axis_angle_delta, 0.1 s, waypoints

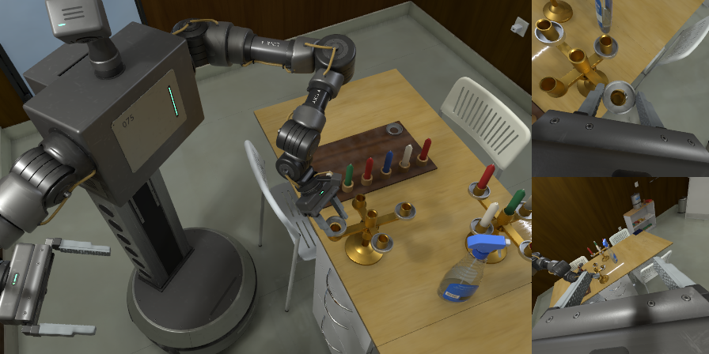R 391 -398 579, 80 52 -30, 49 -86 -16, 110. L 578 113 198, 64 -8 -77, -14 -99 -1, 56. Camera 792 -488 1195, -36 51 -78, 86 51 -6

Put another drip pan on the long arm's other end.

right position: 0.0 0.0 0.0
left position: 0.0 0.0 -0.5; gripper: 4.6
